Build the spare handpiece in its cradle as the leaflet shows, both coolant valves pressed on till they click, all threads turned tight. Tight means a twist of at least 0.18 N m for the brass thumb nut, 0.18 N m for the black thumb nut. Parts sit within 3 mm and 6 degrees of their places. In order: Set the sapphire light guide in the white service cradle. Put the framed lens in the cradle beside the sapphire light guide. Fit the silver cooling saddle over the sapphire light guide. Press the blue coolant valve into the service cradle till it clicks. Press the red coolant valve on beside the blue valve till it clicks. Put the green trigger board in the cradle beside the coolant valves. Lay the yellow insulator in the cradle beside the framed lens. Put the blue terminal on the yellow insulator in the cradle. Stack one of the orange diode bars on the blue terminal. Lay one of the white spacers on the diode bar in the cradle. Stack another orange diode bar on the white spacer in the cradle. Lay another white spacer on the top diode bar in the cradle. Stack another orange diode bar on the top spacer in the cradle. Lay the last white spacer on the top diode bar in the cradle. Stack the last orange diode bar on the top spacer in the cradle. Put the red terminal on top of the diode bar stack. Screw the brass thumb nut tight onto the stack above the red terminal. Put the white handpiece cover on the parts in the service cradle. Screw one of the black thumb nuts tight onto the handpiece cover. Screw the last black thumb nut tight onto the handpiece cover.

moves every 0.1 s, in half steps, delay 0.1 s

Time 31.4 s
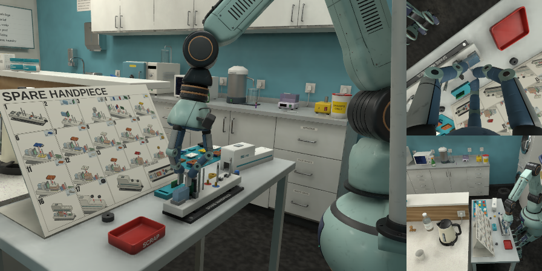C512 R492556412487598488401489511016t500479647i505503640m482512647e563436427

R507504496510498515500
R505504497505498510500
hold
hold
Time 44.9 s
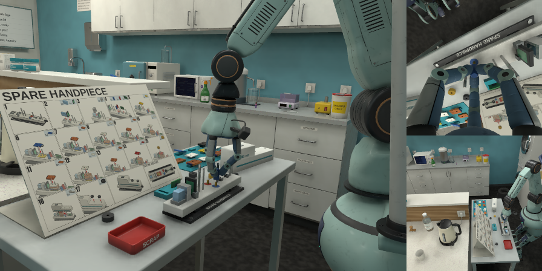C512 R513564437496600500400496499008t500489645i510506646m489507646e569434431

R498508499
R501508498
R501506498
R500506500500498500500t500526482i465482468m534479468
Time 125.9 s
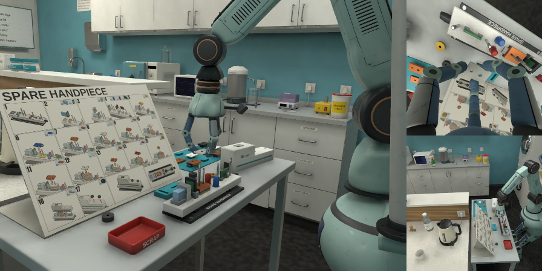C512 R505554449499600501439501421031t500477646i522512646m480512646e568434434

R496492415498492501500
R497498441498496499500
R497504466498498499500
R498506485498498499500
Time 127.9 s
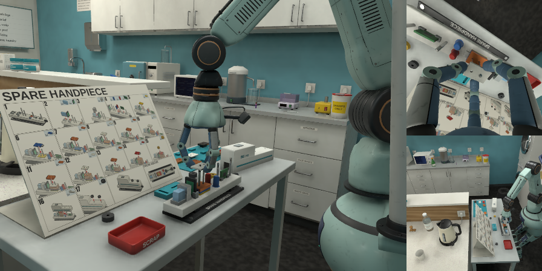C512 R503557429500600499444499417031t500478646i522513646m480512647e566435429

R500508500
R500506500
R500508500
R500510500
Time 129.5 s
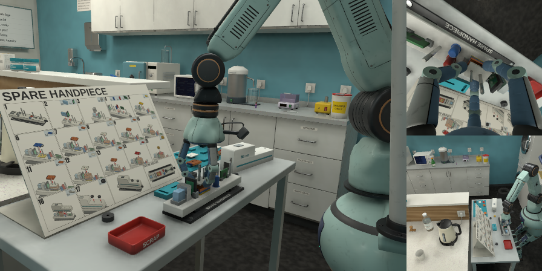C512 R503567429500600499444499417031t500478646i522513646m480512647e560437430

R500510500
hold
R498502499
hold
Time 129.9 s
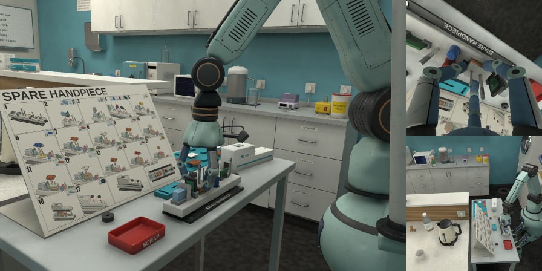C512 R503568429500600499444499417031t500478646i522512646m480512647e558438430

hold
Rt500501500i495499499m505499499
Ri498500500m502500500
Rt500499500i501501500m499501500
Rt500497500i502501500m497501500
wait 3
Ri499499500
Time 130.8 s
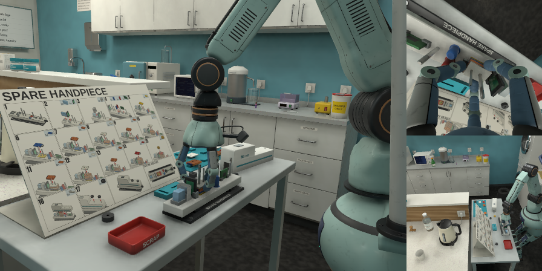C512 R503568429500600499444499417037t500475646i524514646m477513647e558438430

Rt500498500i499500500m499501500
hold
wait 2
R500498500
R500490500
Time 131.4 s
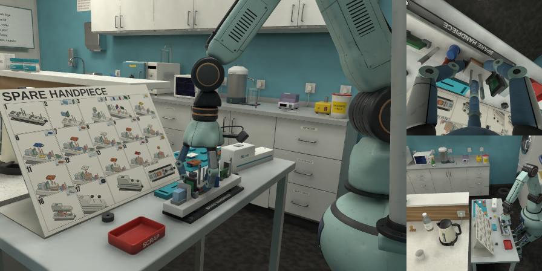C512 R503568429500600499444499417039t500473646i523514646m476514647e558438430

R502476501t500499500i501501500m499501500
R502452501
R502434501
R500428508t500499500i501500500
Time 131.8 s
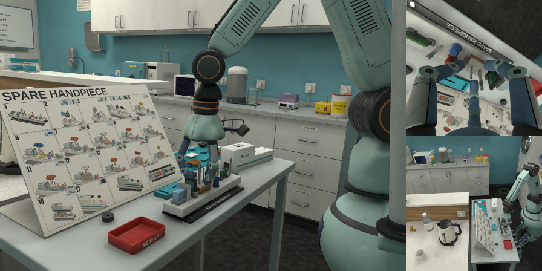C512 R503565429500600499444499417039t500472646i524514646m476514647e563436429

R498438520500500500500i501500500
R496466541
R497494562500502500500
R493516579
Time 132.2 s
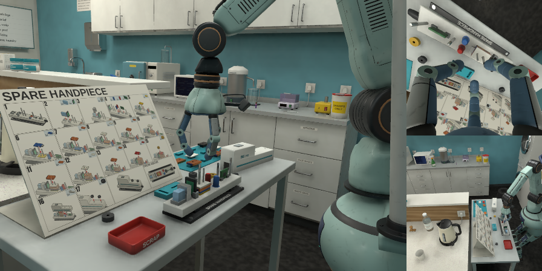C512 R503551432499600499444499417041t500471646i525514647m475515647e571433430

R494528592501502498500
R493534596502504499500
R492536598
R494536598502502501500
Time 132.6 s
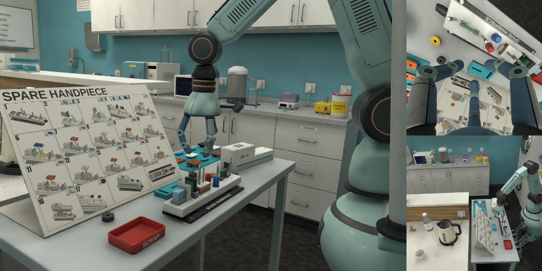C512 R502555452500600499442499418042t500471646i525514647m475515647e565436436

R495534596502504501500
R492534598
R493534596502502501500
R493534596502502501500
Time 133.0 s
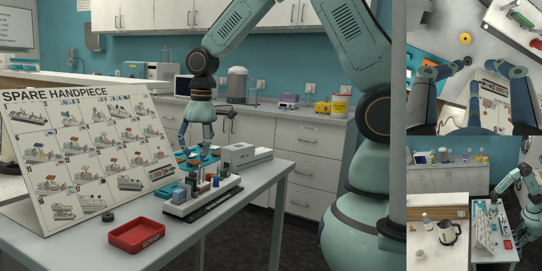C512 R500563474499600499441499420042t500471646i525514647m475515647e558441445

R493532594502504501500
R496530586
R495526574
R496518551502502499500
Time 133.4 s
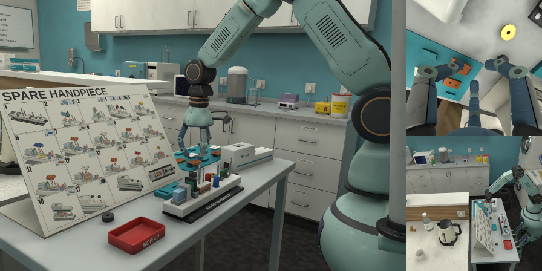C512 R499570494499600499439499421042t500471646i525514647m475515647e552449456

R499512531
R500506515
hold
hold
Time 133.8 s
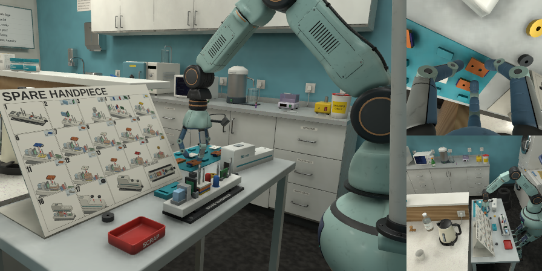C512 R499573502500600500438500421042t500471646i525514647m475515647e549453460

hold
R499506498
R497514495
R497522495
R497522497
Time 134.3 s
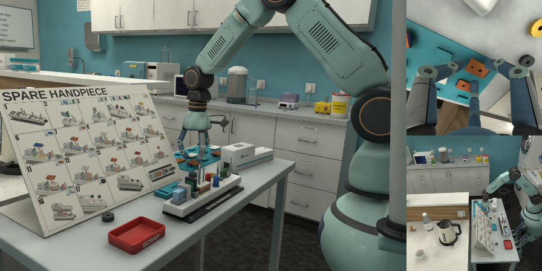C512 R498574502500600500438500421042t500471646i525514647m475515647e549454461

R498516499
R500508500
hold
hold
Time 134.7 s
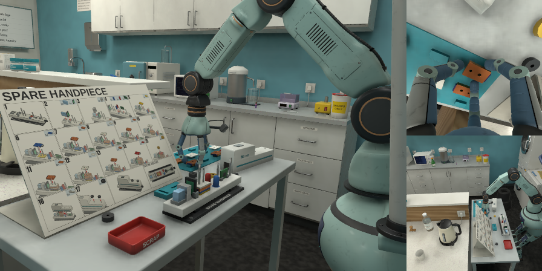C512 R498578501500600500438500421042t500471646i525514647m475515647e547455461

Rt500504500i496498500m505497499
hold
Rt500504500i496498500m505497500
Rt500504500i496498500m504497500
Rt500504500i500500499m499500500
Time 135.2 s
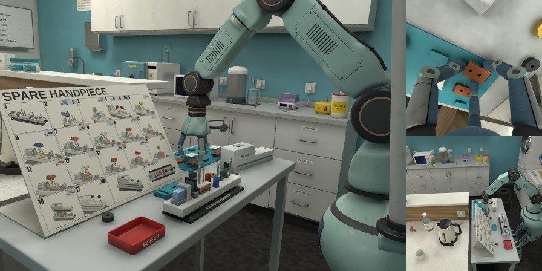C512 R498578501500600500438500421034t500475646i522513647m479512647e547455461

Rt500502499i497498498m503498498
Rt500504498i492495497m508496497
Rt500504498i490495497m511495496
Rt500505498
hold
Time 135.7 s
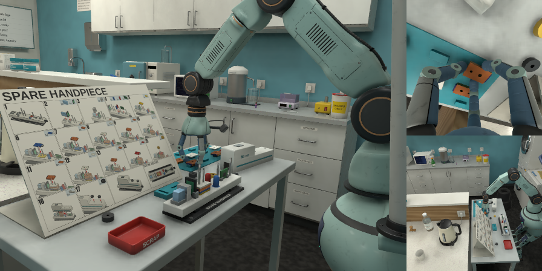C512 R498578501500600500438500421031t500477646i521511646m479511646e547455461

Ri491497497
hold
hold
R500488500m509497497
R501474496
